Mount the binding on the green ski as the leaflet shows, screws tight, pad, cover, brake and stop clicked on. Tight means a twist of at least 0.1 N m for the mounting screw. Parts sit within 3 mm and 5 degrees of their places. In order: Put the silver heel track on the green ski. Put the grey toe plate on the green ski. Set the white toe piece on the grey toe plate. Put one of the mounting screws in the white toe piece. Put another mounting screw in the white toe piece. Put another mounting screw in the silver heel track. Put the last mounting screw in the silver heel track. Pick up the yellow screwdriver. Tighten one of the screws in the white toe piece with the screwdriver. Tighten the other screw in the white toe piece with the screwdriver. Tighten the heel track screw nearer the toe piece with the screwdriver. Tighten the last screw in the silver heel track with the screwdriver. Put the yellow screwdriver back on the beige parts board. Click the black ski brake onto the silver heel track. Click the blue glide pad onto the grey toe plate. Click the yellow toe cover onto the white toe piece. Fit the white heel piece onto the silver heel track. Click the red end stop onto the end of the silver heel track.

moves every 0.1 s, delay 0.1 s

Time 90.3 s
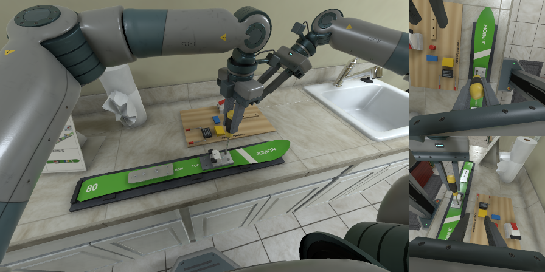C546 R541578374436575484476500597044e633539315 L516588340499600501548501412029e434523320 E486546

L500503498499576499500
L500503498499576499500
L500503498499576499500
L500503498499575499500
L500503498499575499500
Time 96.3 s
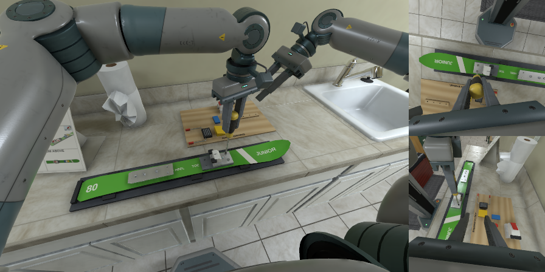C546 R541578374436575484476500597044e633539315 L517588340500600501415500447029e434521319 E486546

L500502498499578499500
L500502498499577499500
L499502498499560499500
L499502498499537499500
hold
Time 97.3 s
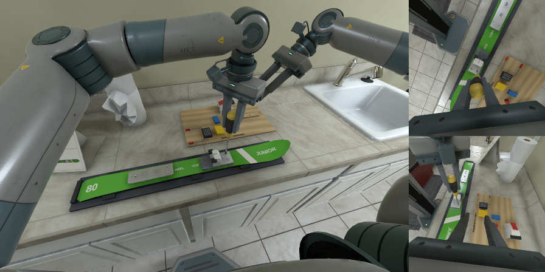C546 R541578374436575484476500597044e633539315 L517588339500600500425500566029e434529322 E486546

L499495499499478499500e500484496
L499494498500454499500
L499494498500436499500
L499496498500427500500
L499498499500425500500
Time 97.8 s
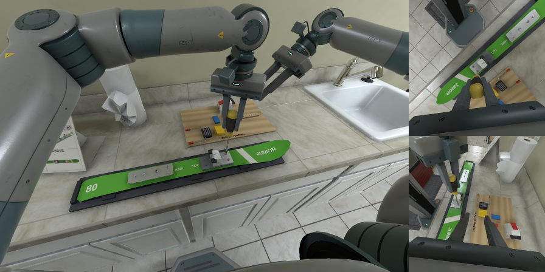C546 R541578374436575484476500597044e633539315 L517586339501600500403501524029e433524320 E486546

L499499500500424500500e503481494
L499499499500424500500
L499499499500424500500
L499499498500423500500
L499498498500422500500e506477490
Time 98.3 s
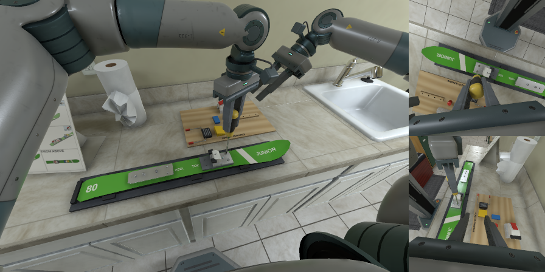C546 R541578374436575484476500597044e633539315 L517587340500600500432500427029e434516317 E486546

L499498498500421500500
L499498498500420500500
L499499499500420500500
L498499499500420500500e512474487
L498499499501420500500
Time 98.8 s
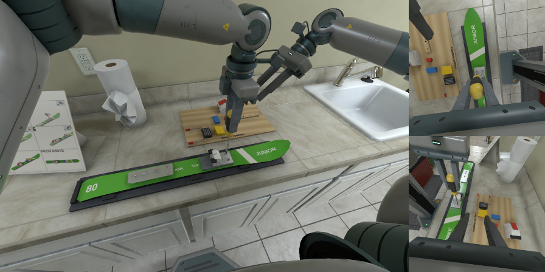C546 R541578374436575484476500597044e633539315 L517586339500600500535500406029e436506313 E486546

L499498498501420500500
L499498498500420500500
L499499498500420500500
L499499499500420500500
L499499499500420501500e525475478
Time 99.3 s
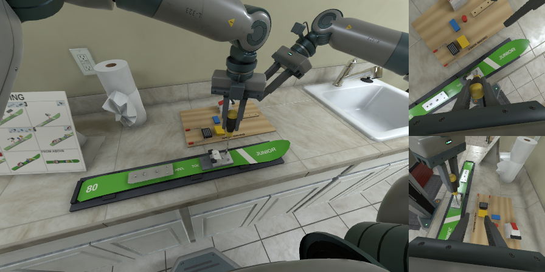C546 R541578374436575484476500597044e633539315 L516587339500600500600500491029e441495306 E486546

L499501498500420501500
L499504498500421500500
L500505498500451500500e516493492
L499504499500499500500e498509508
L499503499500544500500e485522521
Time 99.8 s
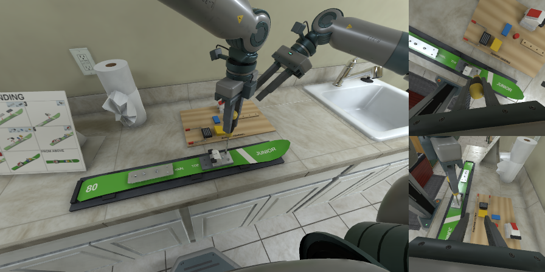C546 R541578374436575484476500597044e633539316 L516587340500600500564501576029e451485298 E486546

L499502499499569499500
L499502499499578499500
L499502499499580499500
L499502499500581499500
L499502499499581499500
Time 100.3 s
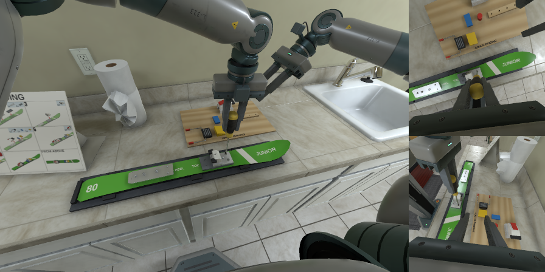C546 R541578374436575484476500597044e633539316 L517588339498600500600502496029e444493305 E486546

L499502499499581499500e483533520
L499502499499581499500
L499502499499581499500
L499502499499582499500
L500502499499582499500e490532515
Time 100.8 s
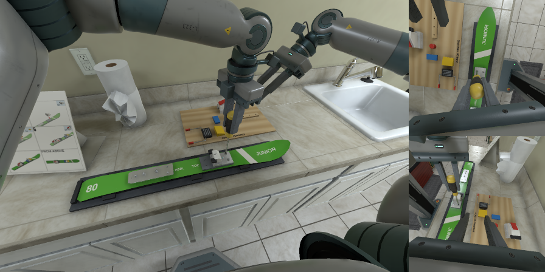C546 R541578374436575484476500597044e633539315 L516588339499600501540502408029e438504312 E486546

L500502499499581499500
L500502499499580499500
L500502499499579499500
L499502499499578499500e495529511
L499502499498578499500
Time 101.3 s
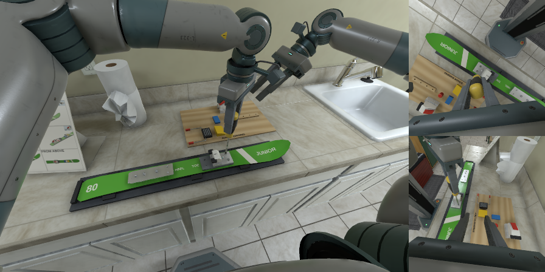C546 R541578374436575484476500597044e633539315 L517588339499600501436501423029e435515317 E486546

L499502499498577499500
L500502499499577499500e499524508
L500502498499577499500
L500502498499577499500
L499502498499570499500
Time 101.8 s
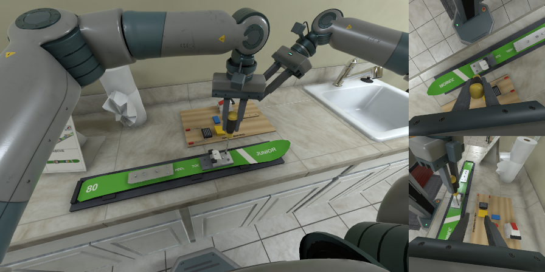C546 R541578374436575484476500597044e633539315 L517588340500600500402500519029e434523320 E486546

L499502498499549499500
L499502498499527499500
hold
hold
hold
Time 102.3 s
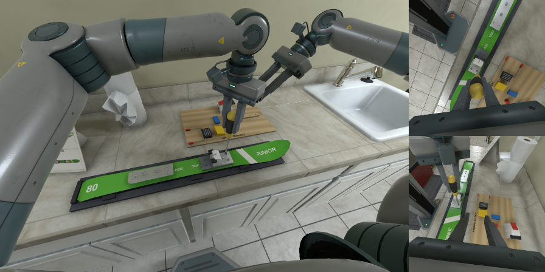C546 R541578374436575484476500597044e633539315 L517588339500600500425500567029e434528321 E486546

L499499499
L499497499499497499500
L499495499499478499500
L499494498499454499500e500489497
L499494498500436499500e500483495
L499497498500427500500e501481494
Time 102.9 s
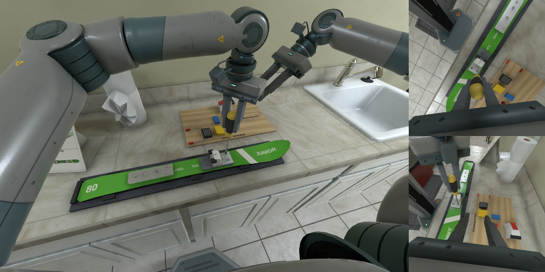C546 R541578374436575484476500597044e633539315 L517587339501600499414501551029e433526320 E486546

L499498499500425500500
L499499499500424500500
L499498499500424500500
L499499499500424500500
L499498499500423500500e505479492
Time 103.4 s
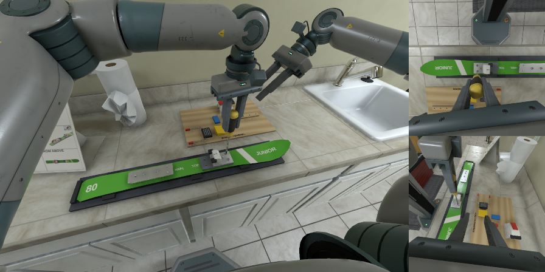C546 R541578374436575484476500597044e633539315 L517587339501600500408501462029e433518318 E486546

L499499499500422500500
L499499498500421500500
L499499498500420500500
L499498498500420500500e510474488
L499498498500420500500
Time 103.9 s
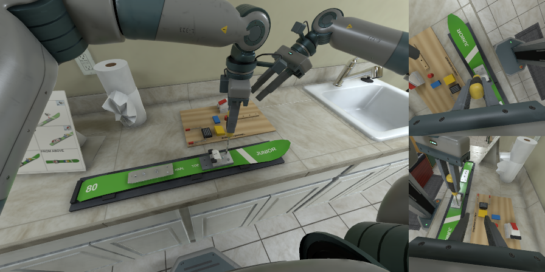C546 R541578374436575484476500597044e633539315 L517587339500600500502500400029e435509314 E486546

L499498499500420500500
L499499498501420500500
L499499499500420500500
L499499498500420500500e520473482
L499498499500420500500
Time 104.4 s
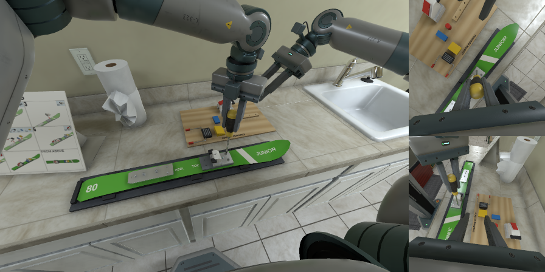C546 R541578374436575484476500597044e633539315 L516587339500600500591500459029e440498309 E486546

L499498499500420501500
L499501498500420501500
L499505498500420501500
L499506499501451500500
L499504499500500500500
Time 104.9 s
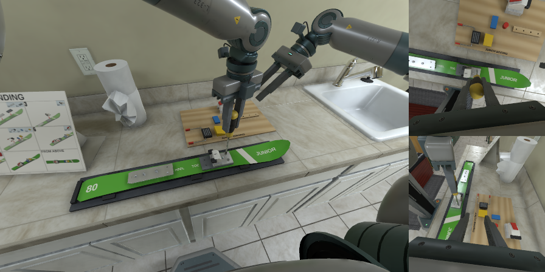C546 R541578374436575484476500597044e633539315 L516587339499600499576501564029e448487300 E486546

L499502498500545500500
L499502499500569500500
L499502499499578499500
L499502499499580499500e479533525
L499502499499581499500
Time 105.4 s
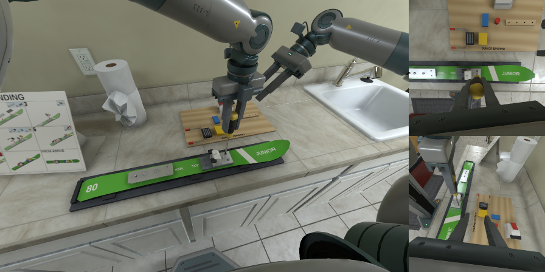C546 R541578374436575484476500597044e633539316 L516588339498600500596501529029e445491304 E486546

L499502499500581499500
L499502499500582499500
L499502499499582499500e485533519
L499502500499582499500
L500502500499581499500
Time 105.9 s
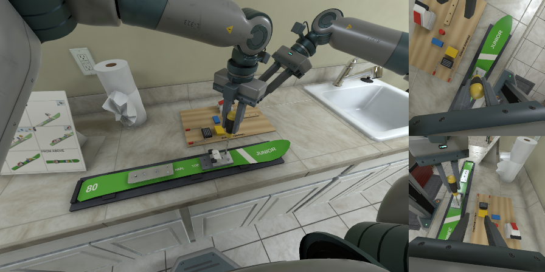C546 R541578374436575484476500597044e633539316 L516588339499600501568502427029e438502311 E486546

L500502499499581499500
L500502499499581499500e492531514
L500502499499581499500
L500502499499580499500
L500502499499578499500
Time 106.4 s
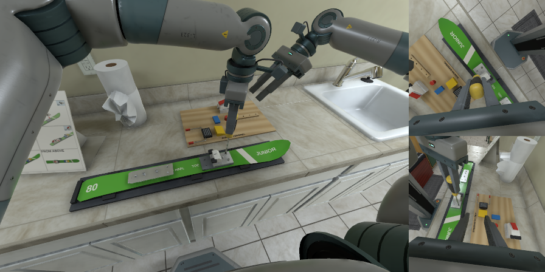C546 R541578374436575484476500597044e633539315 L516588340499600501464501407029e435513316 E486546

L500502499499577499500
L499502499498577499500e497526509
L499502499498578499500
L499502498499578499500
L499502498499578499500
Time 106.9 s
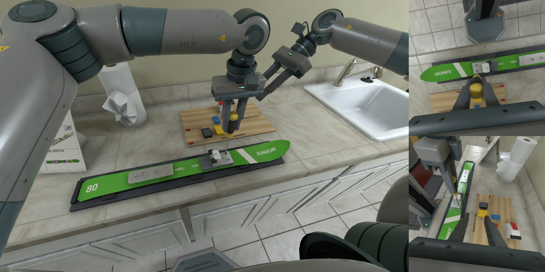C546 R541578374436575484476500597044e633539315 L517588340500600501401500487029e434522319 E486546

L499502498499570499500
L499502498499549499500
hold
hold
hold
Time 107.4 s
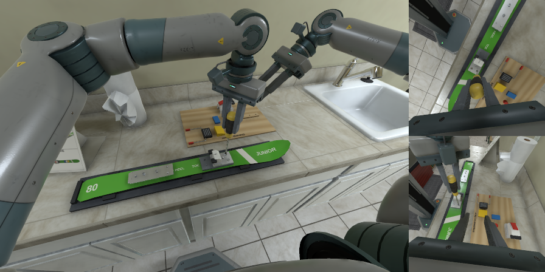C546 R541578374436575484476500597044e633539315 L517588339500600500424500565029e434528321 E486546

hold
L500499499499502500500
L500497499499498500500
L499495499499478499500e501493498
L499494499499454499500
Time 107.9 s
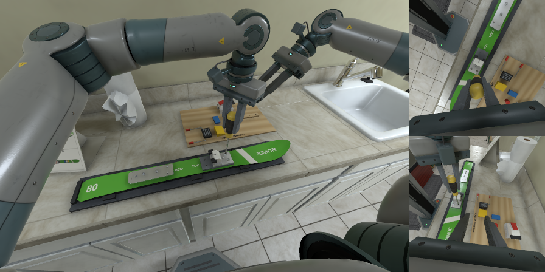C546 R541578374436575484476500597044e633539315 L517588339500600500425500566029e434528321 E486546

L499494498500436499500
L499496498500428499500
L499498499500425500500
L499499499500424500500
L499499499500424500500e503480493
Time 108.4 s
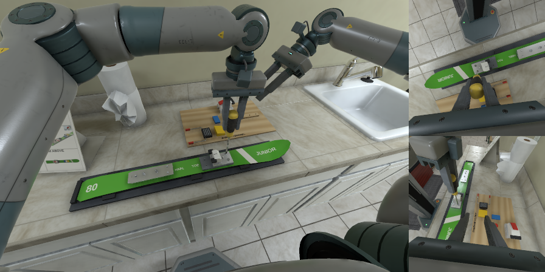C546 R541578374436575484476500597044e633539315 L517587339501600500402501482029e433522319 E486546

L499499499500424500500
L498498499500423500500
L498498498500422500500
L499499498500421500500e507477490
L499499498500420500500
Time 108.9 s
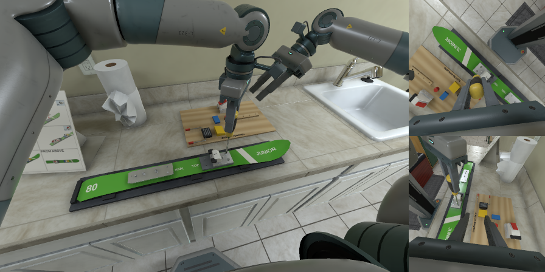C546 R541578374436575484476500597044e633539315 L516587340500600500469500405029e434513316 E486546

L499499499500420500500
L499498499501420500500
L499498499501420500500e513474486
L499498498500420500500
L499499498500420500500
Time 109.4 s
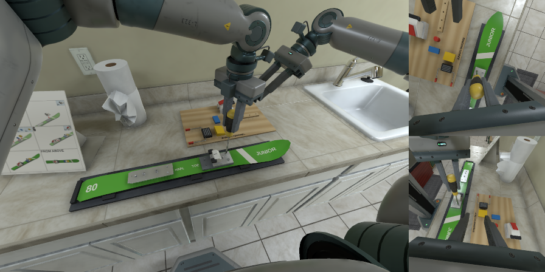C546 R541578374436575484476500597044e633539315 L516587339500600500572500431029e438502311 E486546

L499499498500420500500e520474482
L499499499500420500500
L499498499500420500500
L500501498500420500500
L499504498500420501500
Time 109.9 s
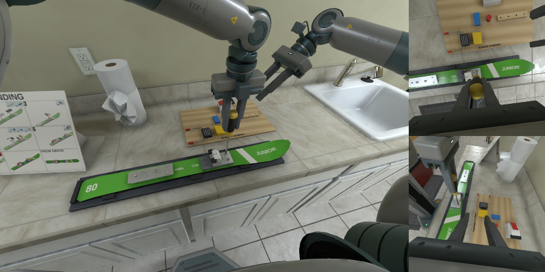C546 R541578374436575484476500597044e633539315 L516587339500600499594500535029e444491303 E486546

L499506499500451501500e514495495
L499504499500500500500e496512511
L499502499500544500500e482526523
L499502499499569499500
L498502499499578499500
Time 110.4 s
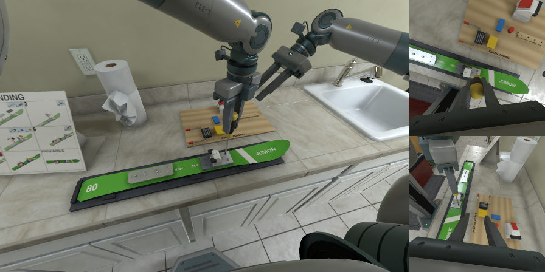C546 R541578374436575484476500597044e633539316 L516588340498600500581501558029e447489301 E486546

L499502499499581499500
L499502499500581499500
L499502499500581499500e485532520
L499502499500581499500
L499502499499581499500
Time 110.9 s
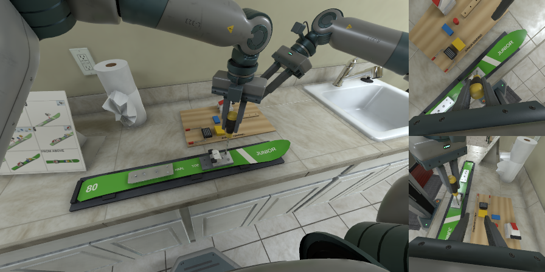C546 R541578374436575484476500597044e633539316 L516588339498600501588502453029e440500310 E486546

L500502500499581499500
L500502500499581499500
L500502499499582499500e491531514
L500502499499582498500
L500502499499579498500e493525510
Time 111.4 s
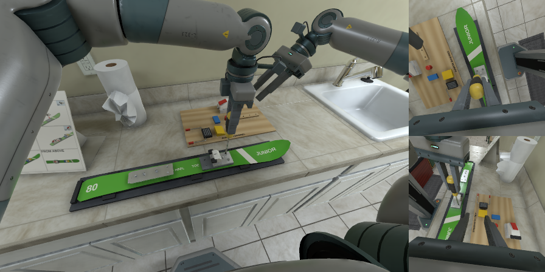C546 R541578374436575484476500597044e633539315 L516588340499600501508501400029e436511315 E486546

L500502499499574498500e495521508
L500502499499572499500
L500502498499572499500
L500502498499575499500e497523508
L500502498499576499500
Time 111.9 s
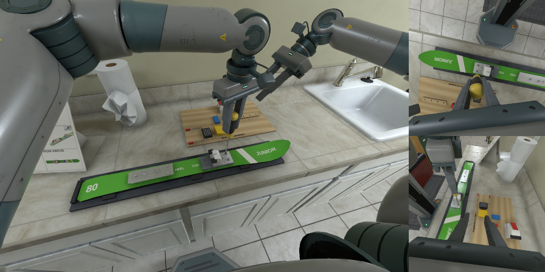C546 R541578374436575484476500597044e633539315 L517588340499600501412500452029e434518318 E486546

L499502498499577499500
L499502498499577499500
L499502498498575499500
L499502499498556499500
L500502498499533499500
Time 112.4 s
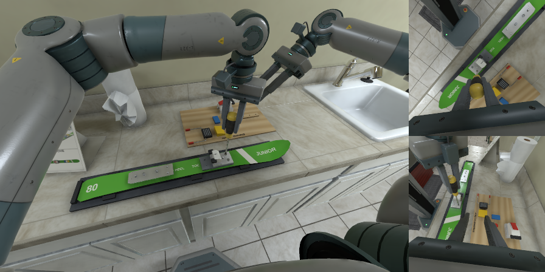C546 R541578374436575484476500597044e633539315 L517589340500600500414500552029e434526321 E486546

hold
hold
hold
L499502499
L499501499
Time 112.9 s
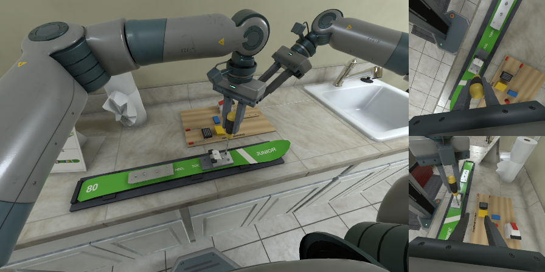C546 R541578374436575484476500597044e633539315 L517589339500600501425500566029e434528321 E486546

L499498499499502499500
L499496499499491499500
L499495498499469499500e499490497
L499494498499446499500e500485496
L499495498500431500500
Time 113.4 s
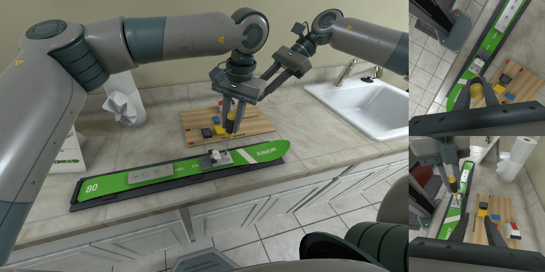C546 R541578374436575484476500597044e633539315 L517588339500600499415501553029e434527321 E486546

L499497499500426500500
L499498499500424500500
L499499499500424500500
L499499499500424500500e503481493
L499499499500424500500
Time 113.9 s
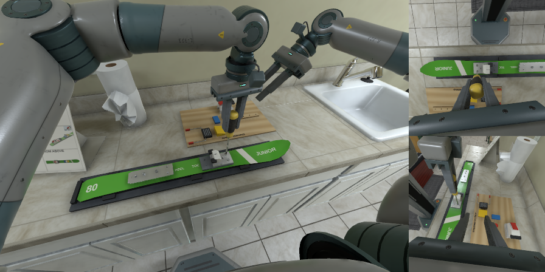C546 R541578374436575484476500597044e633539315 L516587339501600500411500454029e433520319 E486546

L499498498500423500500
L499498498500421500500
L499498498500420500500e508475489
L499499498500420500500
L499499499501420500500
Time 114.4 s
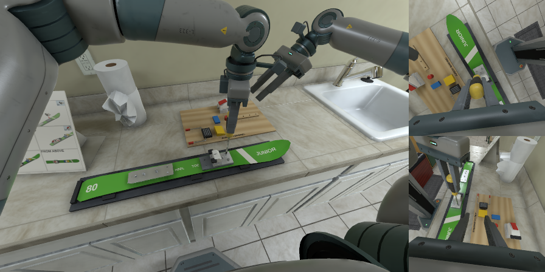C546 R541578374436575484476500597044e633539315 L517587339500600500500500400029e435510315 E486546

L499499499501420500500
L499499499500420500500e514474485
L499499499500420500500
L499498498500420500500
L499498498500420500500
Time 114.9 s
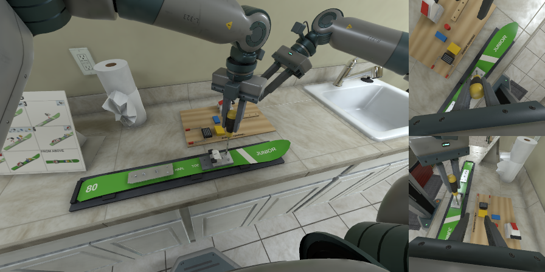C546 R541578374436575484476500597044e633539315 L517587339500600500590500457029e439499309 E486546

L499498498500420500500
L499499499500420500500
L499503499500420501500e529477479
L499506499500428501500e526483483
L499506498500470501500e507502501
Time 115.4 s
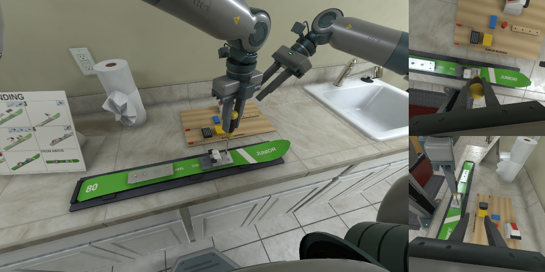C546 R541578374436575484476500597044e633539315 L516588339500600499578501563029e447488301 E486546

L499503498500518500500e489518516
L499502498500557500500
L498502499499574499500
L498502500499580499500
L499502499499581499500
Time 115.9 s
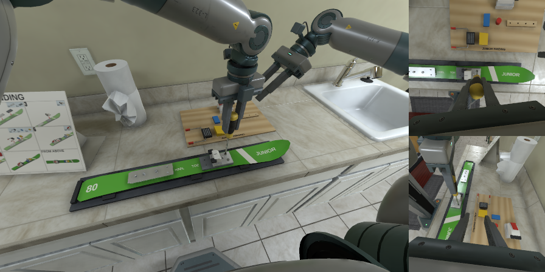C546 R541578374436575484476500597044e633539316 L516588339499600500595501532029e445491304 E486546

L499502499500581499500
L499502499500581499500
L499502499500581499500e486532518
L499502500499582499500
L500502500499582499500
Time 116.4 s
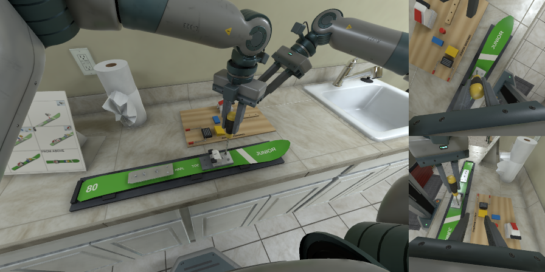C546 R541578374436575484476500597044e633539316 L516588339499600501570502429029e438503311 E486546

L500502500499582499500
L500502499499581499500e492531514
L500502499499580498500
L500502499499577498500e494525510
L500502499499573498500e495519507
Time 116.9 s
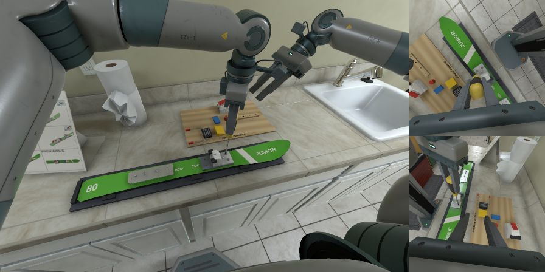C546 R541578374436575484476500597044e633539315 L516589340499600501466501406029e435513316 E486546

L500502499499572499500
L500502498499573499500
L500502498499576499500
L500502498499577499500
L500502498499578499500e498523507
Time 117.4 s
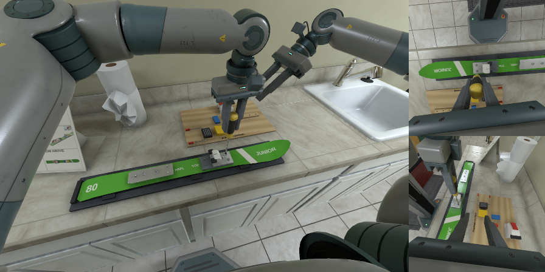C546 R541578374436575484476500597044e633539315 L517588340500600501402500479029e434520319 E486546

L500502498499577499500
L499502498499569499500
L499502498499547499500
hold
hold
